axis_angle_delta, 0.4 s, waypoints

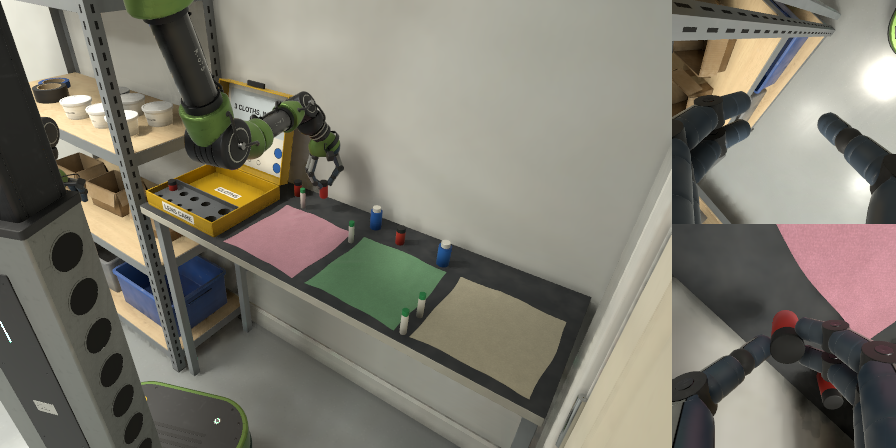R 566 -357 97, 0 0 -100, -54 84 0, 16, tips 0 -17 145, 12 17 146, -12 17 146. L 269 250 82, 47 8 -88, -87 -15 -48, 50, tips 0 34 145, 12 -32 147, -12 -32 147. Base. Camera -578 -662 718, 82 19 -54, 24 -97 2

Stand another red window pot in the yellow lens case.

right position: -1.2 3.4 3.5; rotation: 0.00 -0.01 1.00 2.8; gripper: 0.1; thumb: 0.0 0.8 -0.3; index: 0.0 -0.6 -0.2; middle: 0.0 -0.7 -0.2
left position: 0.0 0.0 0.0; gripper: 5.0; thumb: 0.0 0.0 0.0; index: 0.0 0.0 0.0; middle: 0.0 0.0 0.0
base: 0.0 0.0 0.0
